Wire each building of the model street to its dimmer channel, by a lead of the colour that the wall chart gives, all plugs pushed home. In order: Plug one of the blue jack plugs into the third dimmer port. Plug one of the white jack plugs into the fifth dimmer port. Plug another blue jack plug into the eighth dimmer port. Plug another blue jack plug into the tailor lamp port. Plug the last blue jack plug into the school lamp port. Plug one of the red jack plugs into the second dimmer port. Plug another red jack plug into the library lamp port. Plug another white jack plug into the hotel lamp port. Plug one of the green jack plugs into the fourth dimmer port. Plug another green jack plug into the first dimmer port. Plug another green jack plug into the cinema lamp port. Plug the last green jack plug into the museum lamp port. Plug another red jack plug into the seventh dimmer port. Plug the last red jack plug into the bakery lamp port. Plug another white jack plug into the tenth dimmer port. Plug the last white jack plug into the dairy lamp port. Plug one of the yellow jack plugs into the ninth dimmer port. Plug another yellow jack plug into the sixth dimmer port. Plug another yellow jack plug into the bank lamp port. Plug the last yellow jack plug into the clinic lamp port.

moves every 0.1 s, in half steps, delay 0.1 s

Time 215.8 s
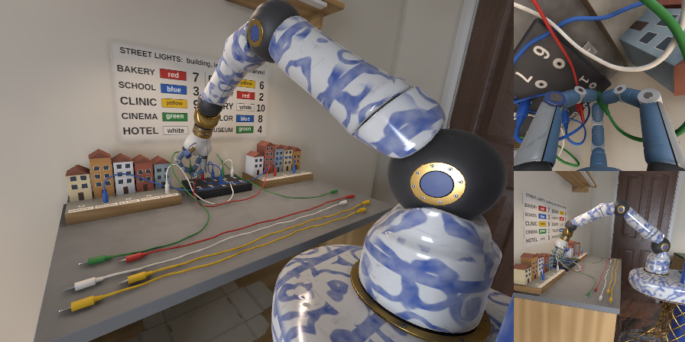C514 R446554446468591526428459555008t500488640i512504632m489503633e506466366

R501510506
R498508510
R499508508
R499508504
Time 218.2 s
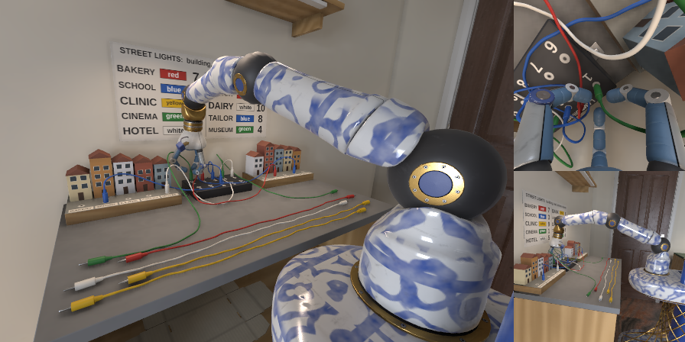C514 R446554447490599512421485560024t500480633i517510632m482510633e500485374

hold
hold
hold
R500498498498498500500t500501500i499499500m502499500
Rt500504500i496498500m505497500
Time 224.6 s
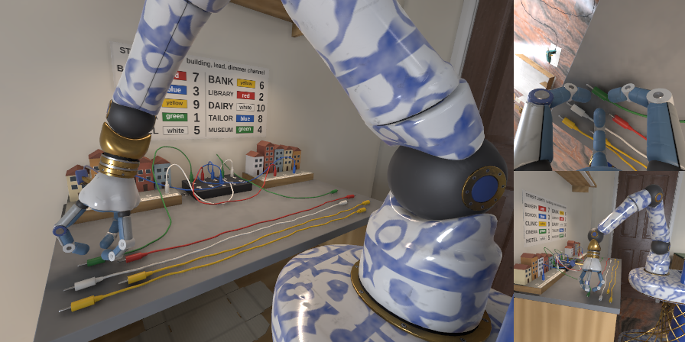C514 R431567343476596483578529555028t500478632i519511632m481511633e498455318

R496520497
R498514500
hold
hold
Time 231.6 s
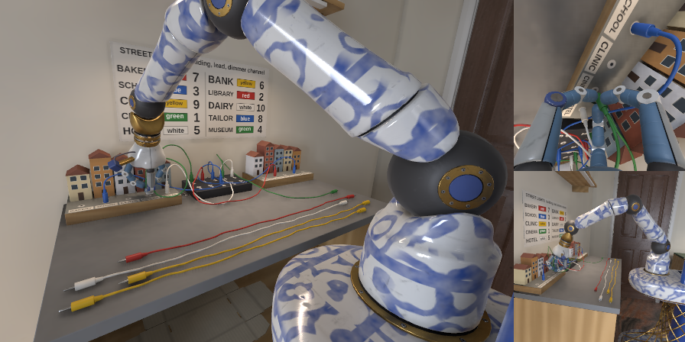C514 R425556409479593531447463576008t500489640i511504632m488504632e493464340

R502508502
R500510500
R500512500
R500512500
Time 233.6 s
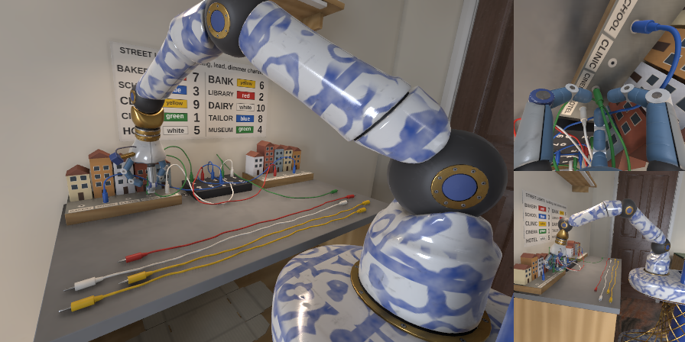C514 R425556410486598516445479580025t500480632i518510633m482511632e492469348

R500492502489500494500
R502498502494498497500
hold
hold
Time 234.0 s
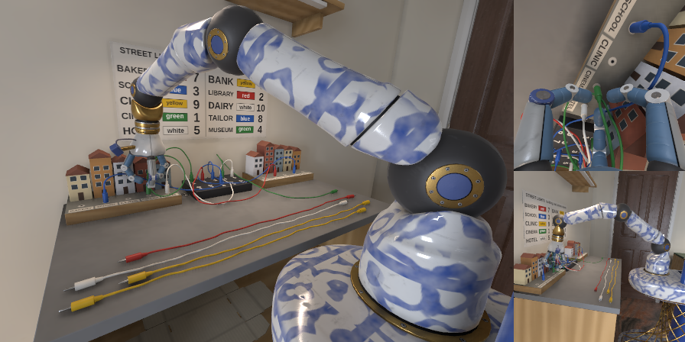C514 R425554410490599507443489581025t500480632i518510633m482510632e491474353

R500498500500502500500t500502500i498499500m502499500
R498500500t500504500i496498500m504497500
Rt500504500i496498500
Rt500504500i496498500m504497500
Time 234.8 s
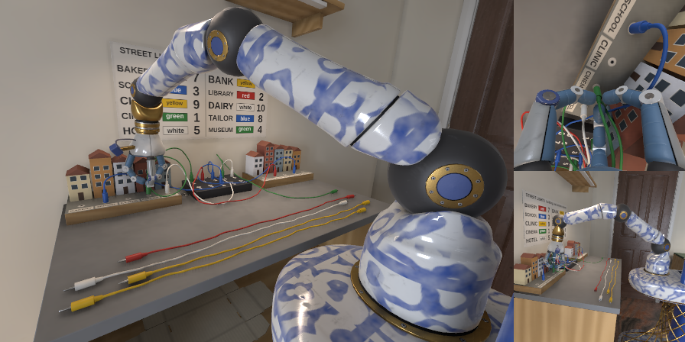C514 R425554410490599507444489582009t500487632i511506633m489506633e491475353

R500506500t500504500i495498500m504498500
R500510500t500504500i495497500m504497500
R500514500t500503498i495497496m505497496
R500520500500500500500t500509493i487492488m513492489
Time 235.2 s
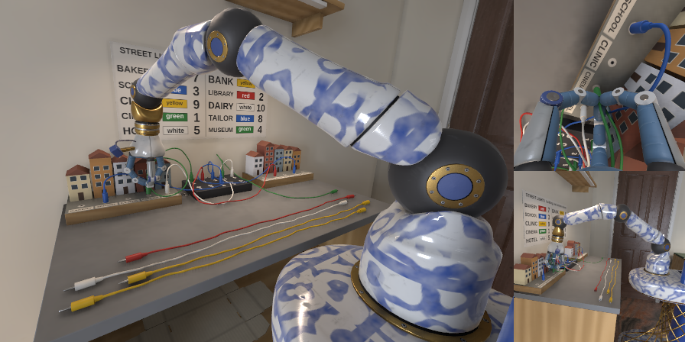C514 R425555410490599507444488582003t500490633i508505634m491505633e491475353

R500524500t500515488i480488480m520488481
R500524500
Ri480488481m520488482
R500516502t500516489m521487481
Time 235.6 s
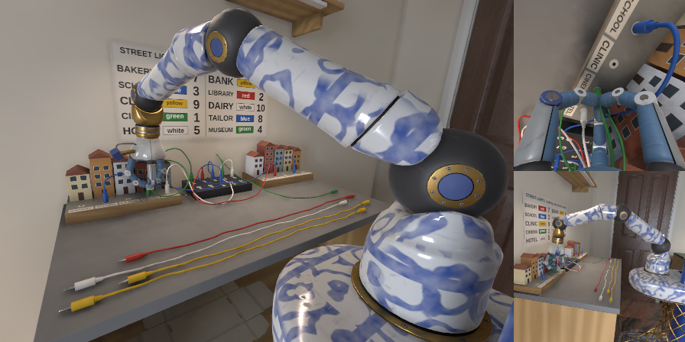C514 R425557410490599507444488582002t500491631i507505632m492505632e491475353

Ri479487480
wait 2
R500510502t500509493i486491487m514491488
R500506502t500497499i500499496m501499496
R500502502t500488502i511506500m490505500
R500498500t500487503i513507501m488507501
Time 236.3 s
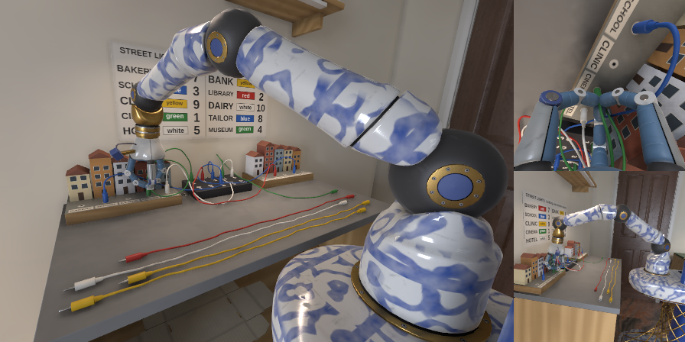C514 R425557410490599507444489582003t500489630i508504631m492505631e491475353

R500490500t500486503i512507502m488507502
R500482500t500496500i505503501m495503501
R502474500
R502464500500498500500
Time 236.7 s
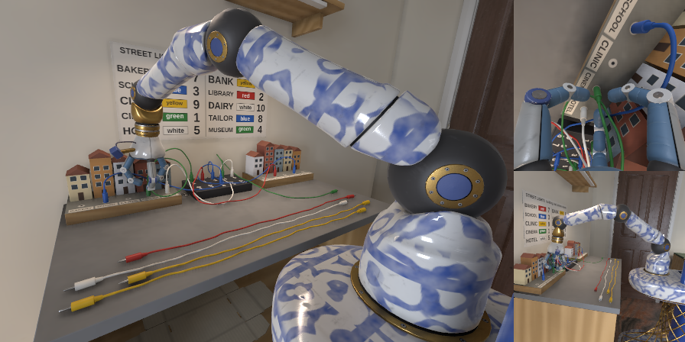C514 R425555410490599507444488582030t500476633i520511632m480512632e491475353

R500438500t500501500
R502412500500496498500
R517396505503490496500
R537396511503484494500
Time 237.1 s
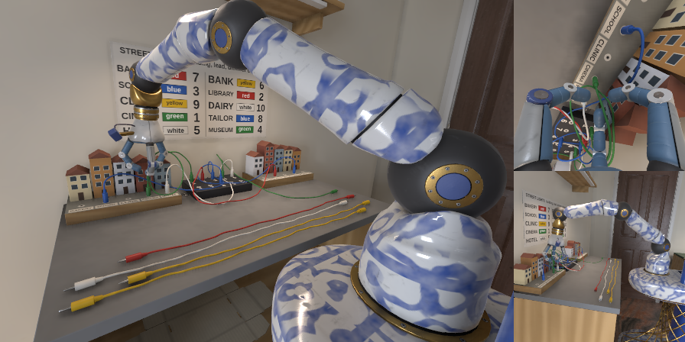C514 R425542410490599507442488581029t500478633i520511632m480511632e493471353

R572432519503476492500
R605472527504468489500
R622494532502464488500e555440488
R626500533502464486500
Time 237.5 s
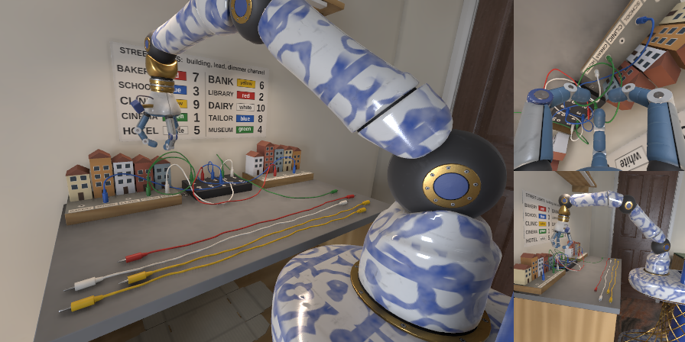C514 R443527415494599509426489567029t500478633i520511632m480511632e505457351

R626500535502464486500
R626500535503464486500
R626500535502464486500
R624502533502464486500
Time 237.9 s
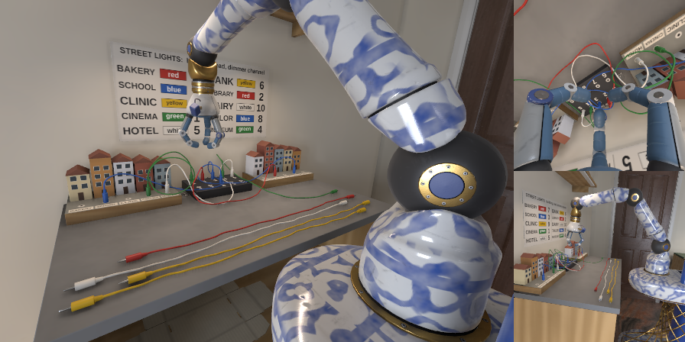C514 R466527421499599510412494548029t500478633i520511632m480511632e514450351

R626502533501464484500
R626500535501464484500
R624500535501464486500
R624502533499464486500
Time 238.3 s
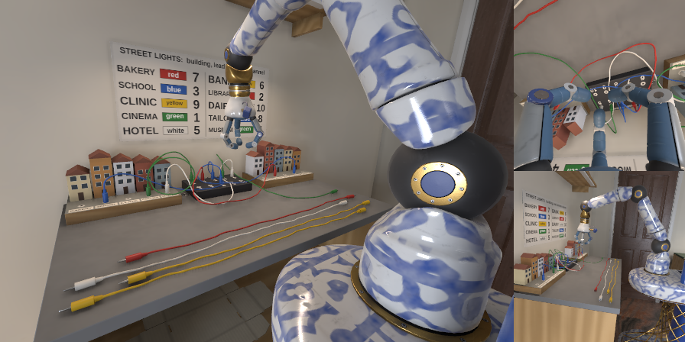C514 R493528429505599512403502522029t500478633i520511632m480511632e525444351

R624508533499464486500
R622514532499466486500
R620524532499466486500
R616536533499466486500
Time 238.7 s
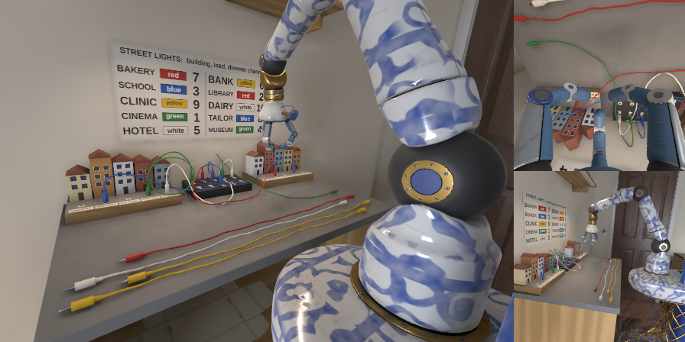C514 R523530437512598514401513493029t500478633i520511632m480511632e536442354

R612550531497466485500e515510529
R608558530497468485500
R604566529498470487500
R603570529498470487500
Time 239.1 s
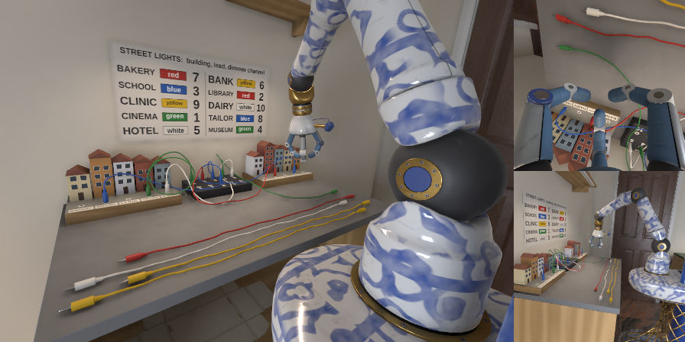C514 R547541443518597515408521468029t500478633i520511632m480511632e540445362

R593566525498472487500
R583560523498476489500
R570550519497480491500
R552536516499484494500
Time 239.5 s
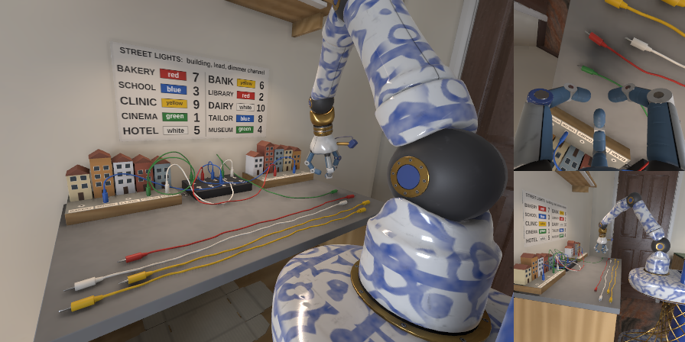C514 R564553448521596516416526452029t500478633i520511632m480511632e544449369

R529522509501490496500
R515512505501496496500
R506504501500498498500
hold
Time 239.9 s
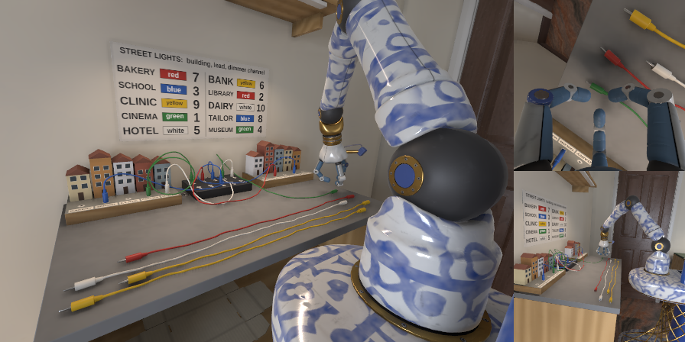C514 R572559450524596517422529445029t500478633i520511632m480511632e547452374

hold
hold
hold
R501510506500498500500
R502522511500494500500
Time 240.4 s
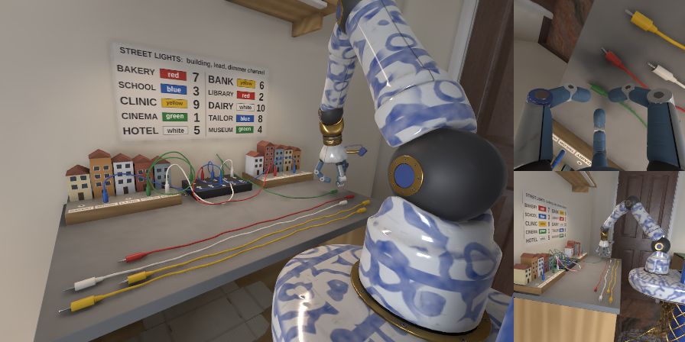C514 R572559450523596517422529445029t500478633i520511632m480511632e547452374

R504534513500492500500
R506536513500492498500
R504534509500494498500
R503526505502496500500
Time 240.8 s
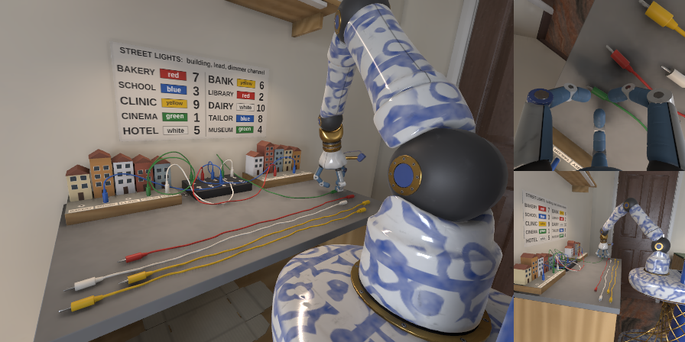C514 R573566453523596518425529440029t500478633i520511632m480511632e548457379

R502518502
R500512502
R500508500
Rm500500501
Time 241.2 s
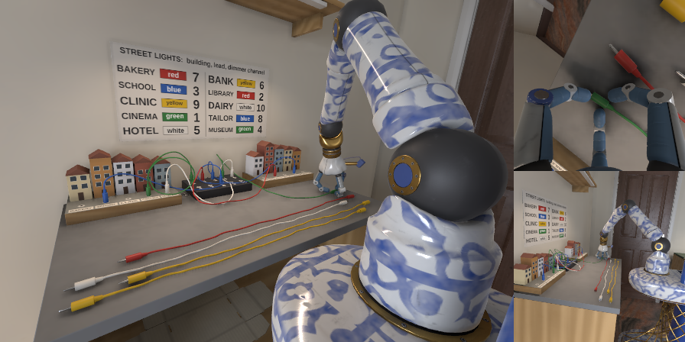C514 R574569454523596519426530440029t500478633i519511632m481511632e548458380

R500504500
Ri500501502
hold
Rm500500502
Rt500503500i498500501m502499501
R502504498t500505500i496499501m504498501
Rt500505500i496498500m504498500
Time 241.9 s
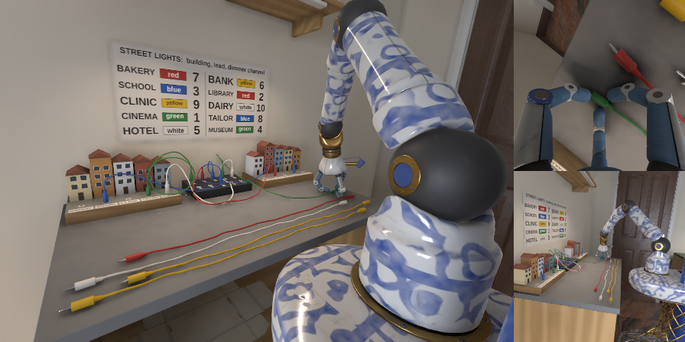C514 R573569454523596519426529440026t500479633i519510632m482510632e548458380

Rt500499500i496498500m504498500
Ri496498500m505498500
Ri496498500m504498500
Ri496498500m504498500
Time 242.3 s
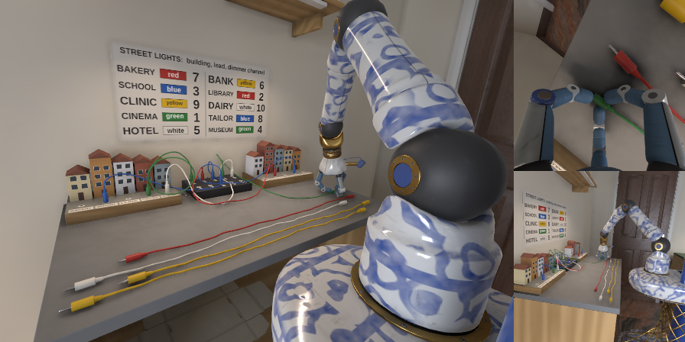C514 R574570453523596519426530440017t500480632i514507632m487507632e548458380

Rt500501500i500501500m501500500
R500500500t500507497i493496495m508496495
R502496500t500513492i485492488m515492487
R500486498t500516490i480489483m520489482
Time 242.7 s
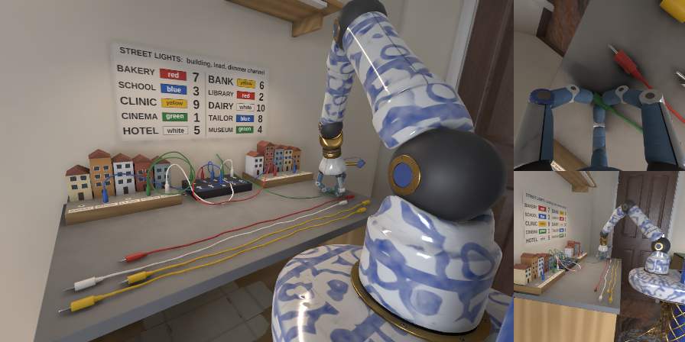C514 R574570453523596519426530440013t500482632i512506631m489506632e548458380

R500476498t500513492
R500468500500502500500i481491484
R500466500m519491484
R500470500t500512491
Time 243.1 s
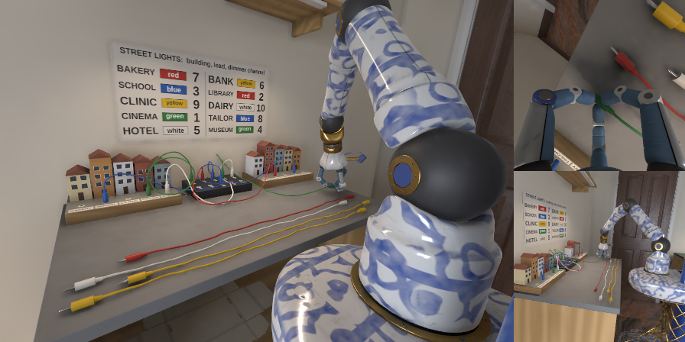C514 R574564453523596519425530440010t500484631i511505631m489505631e549456378

R500476500
R500486500e493498495
hold
hold
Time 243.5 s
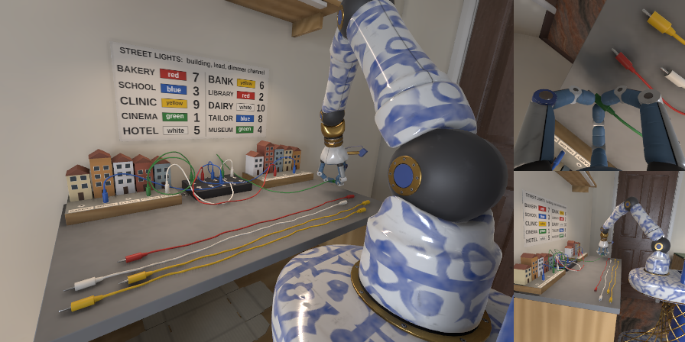C514 R574560453523596519425529440010t500484631i511505631m489505631e548454375

R502498500
hold
hold
hold
Rt500508506i485494489m515494488
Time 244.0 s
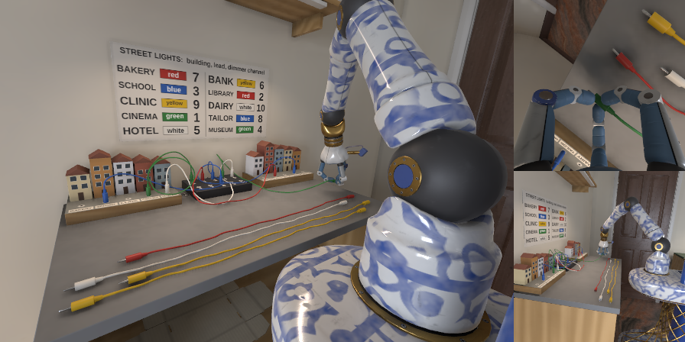C514 R574560453523596519425529440010t500484631i511505631m489505631e548454375

Rt500507507
Rt500507505m516494488
Rt500506501
Rt500506500
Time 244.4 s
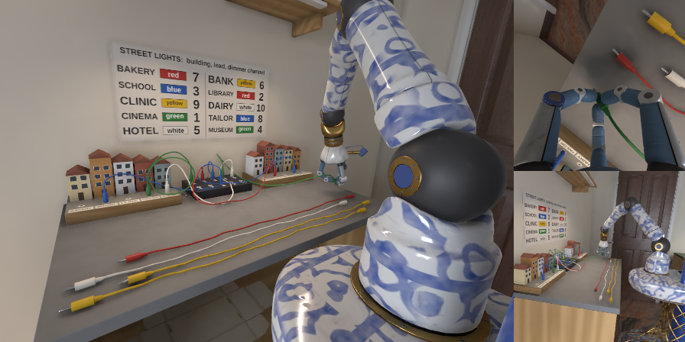C514 R574560453523596519425529440008t500488639i512504632m489504632e548454375

Ri484495489
hold
hold
hold
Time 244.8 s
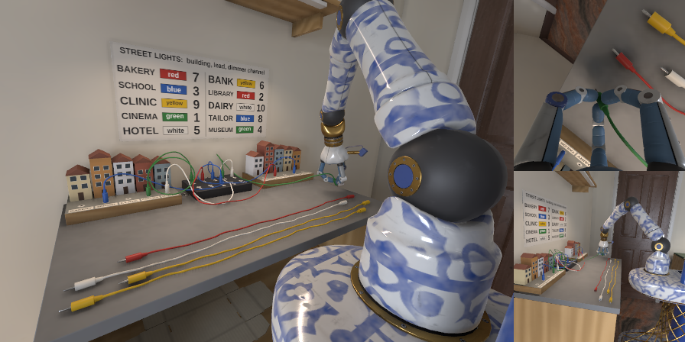C514 R574560453523596519425529440008t500489641i512505632m489504632e548454375

hold
B500496501
B501485503
B502473506
B503465507
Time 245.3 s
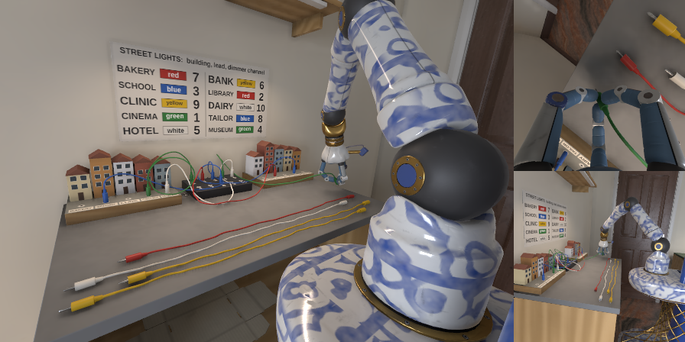C514 R577560457523596519426530440008t500489641i512505632m489504632e552454379

B503466507
B502476505
hold
hold
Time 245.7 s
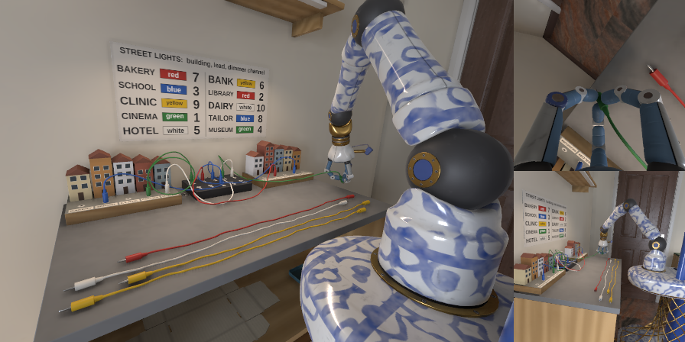C514 R583560464522596519427529439008t500489641i512505632m489504632e559454385

hold
hold
R500500500
hold
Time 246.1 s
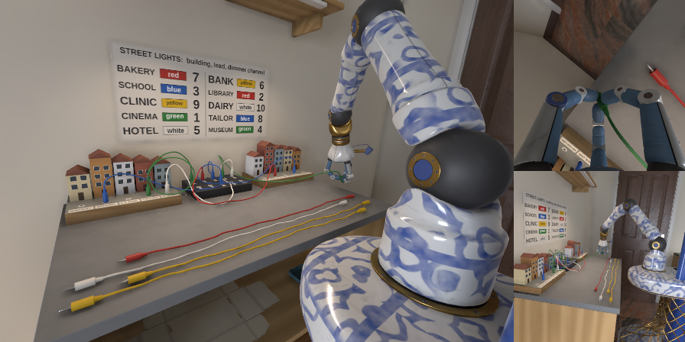C514 R583560463522596519427529439008t500489641i512505632m489504632e559454385

hold
R497490504502506502500
R492476511505514507500
R484454519508528512500
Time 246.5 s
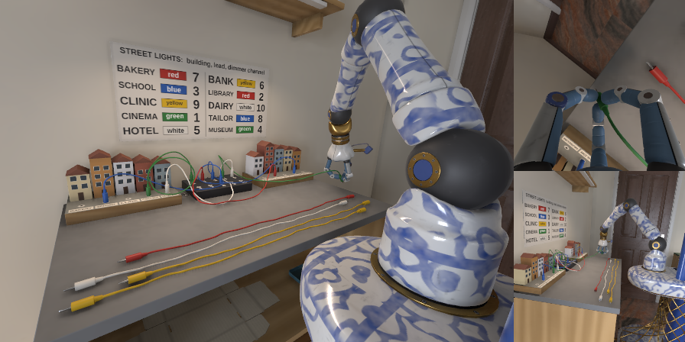C514 R582558464522596519424529441008t500489641i512505632m489504632e559454385

R476438528511540517500
R470430535514550523500
R468434538513554525500
R467442540513558527500
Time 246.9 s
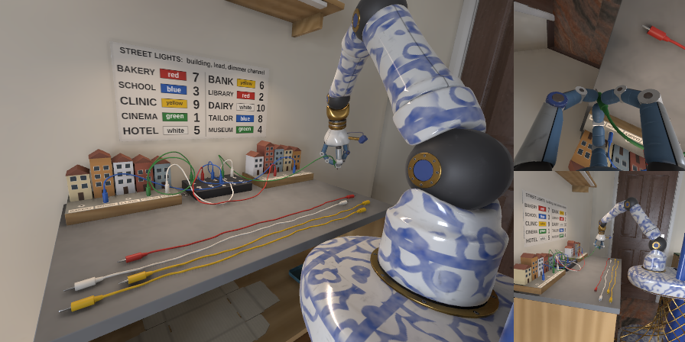C514 R576544471514597522405519475008t500489641i512505632m489504632e558452383

R465454542513558527500
R465470542510558529500
R465484542508556528500
R464492544508556528500
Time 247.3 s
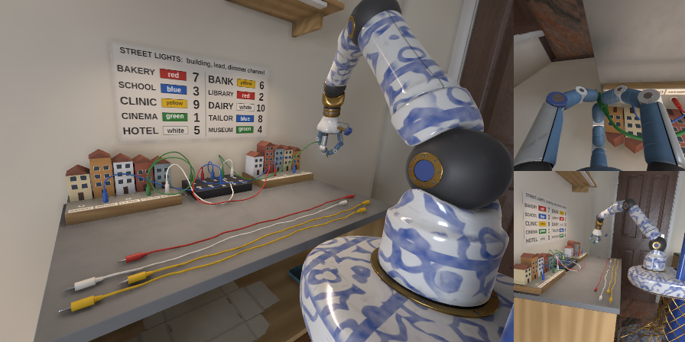C514 R569537479506597525401502514008t500489641i512505632m489504632e557454385

R465498542506556530500
R465500542506558532500
R465500542504558531500
R465500542504558531500
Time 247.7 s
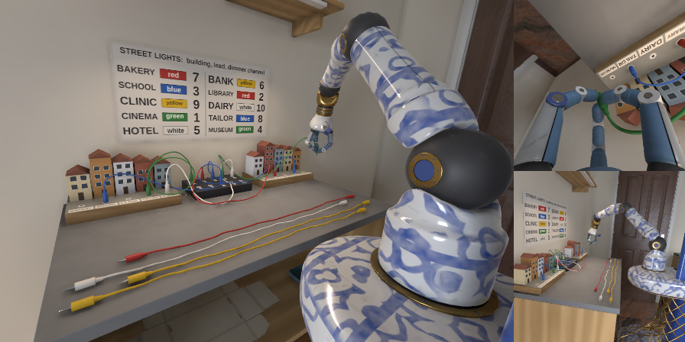C514 R561536489497596528417481553008t500489641i512505632m489504632e556460391

R465506542502556531500
R470530535500550529500
R478558526499542524500
R489568516500528518500
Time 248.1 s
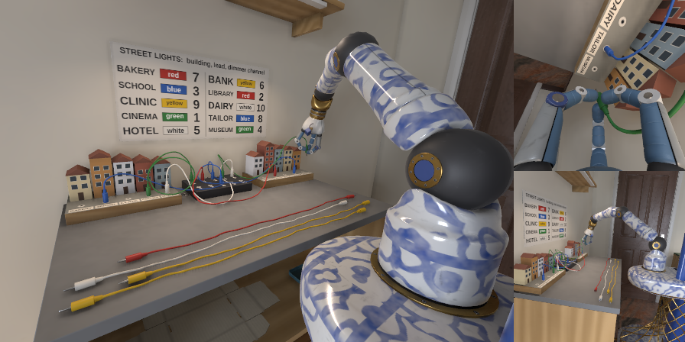C514 R553543497488594531453467582008t500489641i512505632m489504632e555469398

R497560505502514511500e494518511
R500542500501506504500
R500522500
hold
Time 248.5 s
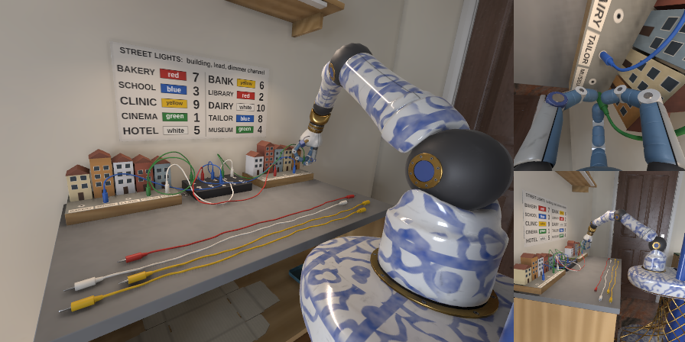C514 R553552498485594532461465585008t500489641i512505632m489504632e554472399

hold
hold
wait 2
R498504498500502500500
R497508495
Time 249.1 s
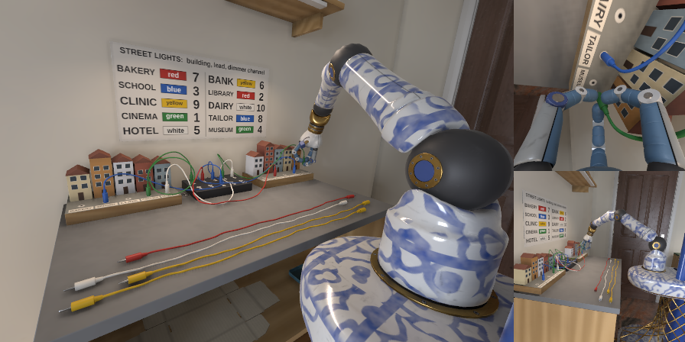C514 R553552498485593533461464585008t500489641i512505632m489504632e554472400

R498512491
R498516491
R498514498
R501512504
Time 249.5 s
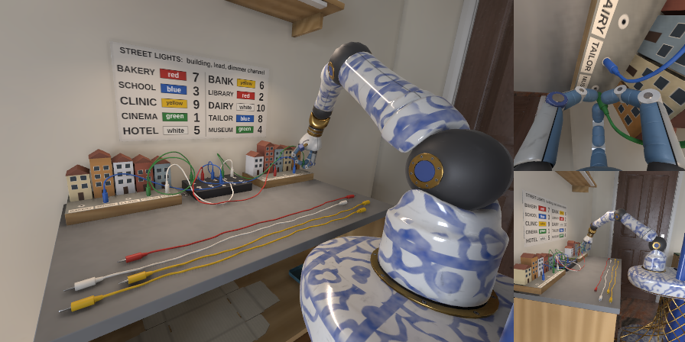C514 R552555497486593533461464585008t500489641i512505632m489504632e553472399

R504510509
R502508509
R501508504
R502508502
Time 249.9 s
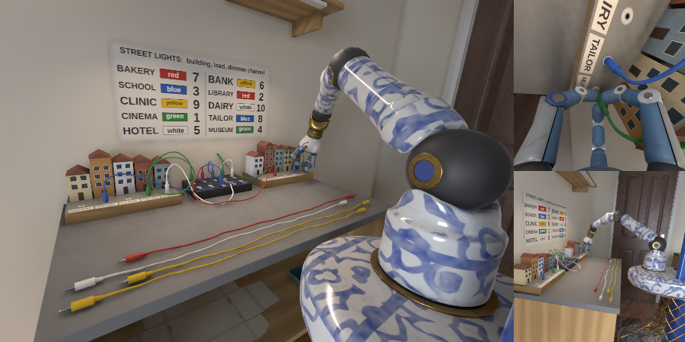C514 R553557498486593532461465585008t500489641i512505632m489504632e553474401

R500510500
R500512500
R500514498
R500514498
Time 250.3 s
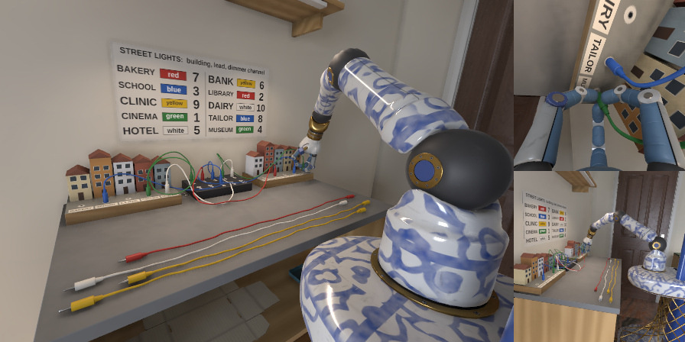C514 R553559498486593533461464585008t500489641i512505632m489504632e554475401

hold
R498508500500500500500
hold
hold
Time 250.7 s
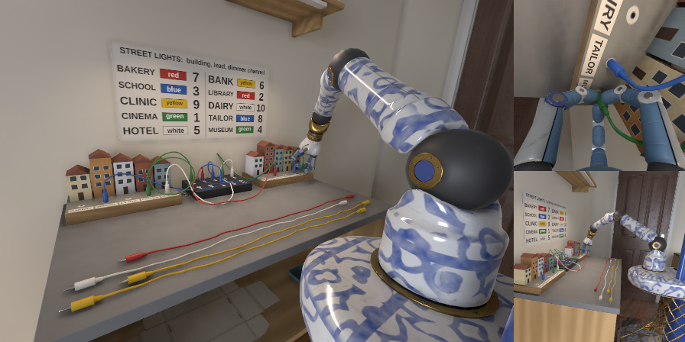C514 R553559498486593533461464585008t500489641i512505632m489505632e553474401

R500502500t500501493i495500501m504500501
R500498500t500494492i500503501m499503501
Rt500488491i505507500m493507500
Rt500490495i506507499m492507499
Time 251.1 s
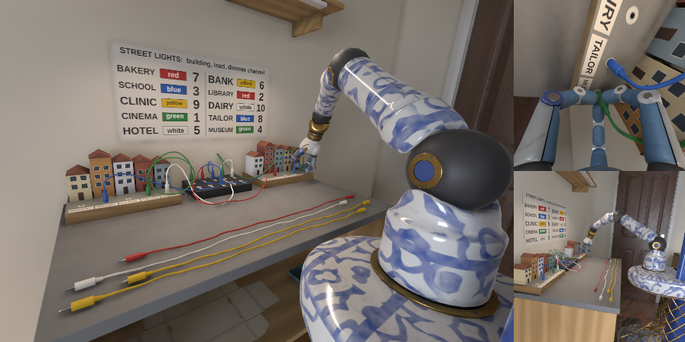C514 R553559498486593533461464585014t500484633i513507633m487507633e553474401

R498494502495500497500t500495499i506506499m493506499
R500488502489500492500t500500501i503501500m498501500
R499482506482502486500i501499500
R499480506479502485500t500501501i499498500
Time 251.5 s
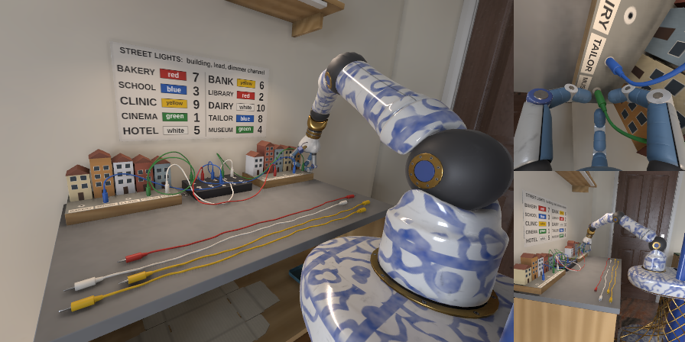C514 R553557498489595528460470587027t500479632i518512632m481512632e553476402

R499482506482500488500m501499500
R499488504486500489500
R500494500
hold
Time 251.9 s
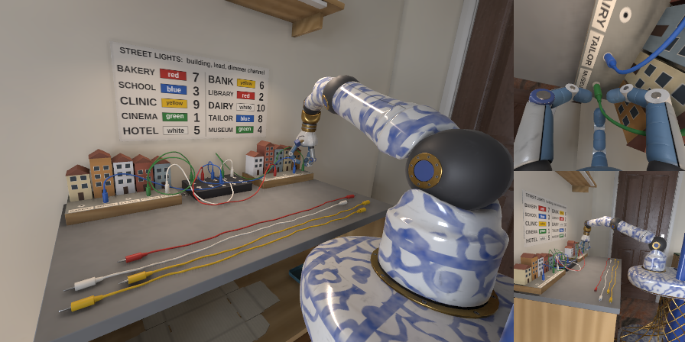C514 R553554499498599516458485590024t500480633i517510632m482511632e554489408

hold
R500500500
Rt500502500i498499500m502499500
Rt500505500i496498500m504498500
R500500502498500500500m504497500
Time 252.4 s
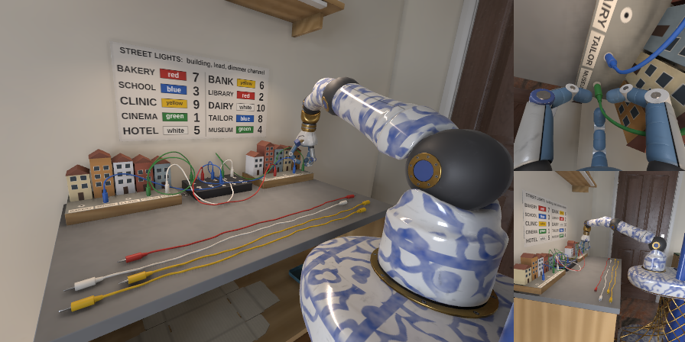C514 R553554499498599516458485590023t500480633i517510632m483510632e554489408

Rt500504500i496498500m504497500
Rt500504500i496498500m504497500
R500500500t500504500i496498500m504498500
R500502500t500504500i496498500m504498500
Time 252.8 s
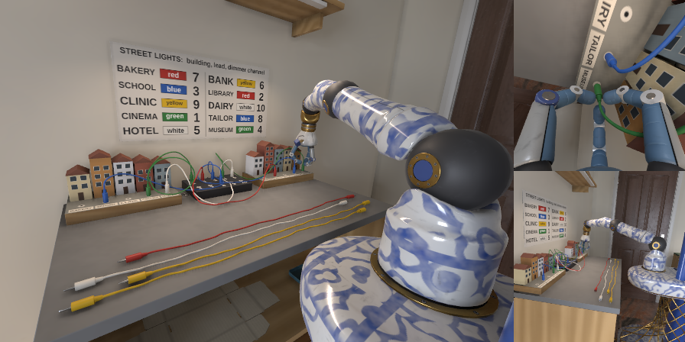C514 R553554499499599515458486590011t500487633i512507632m488507632e554491408

R500504500t500504500i496498500m504498500
R500504500t500505500i496498500m504498500
R500506500t500499500i501500500m504498500
R500512500t500501499i499498499m501499499
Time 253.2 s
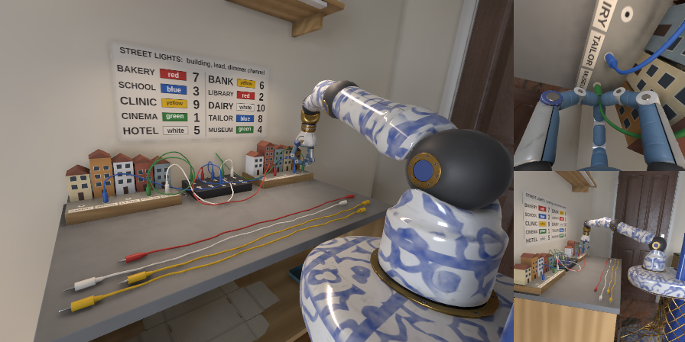C514 R553555499499599515458486590004t500490633i509506633m492505633e554491408

R498516500t500507495i491494493m509495493
R500520500t500513492i483489486m516491486
R500522502
R502524502
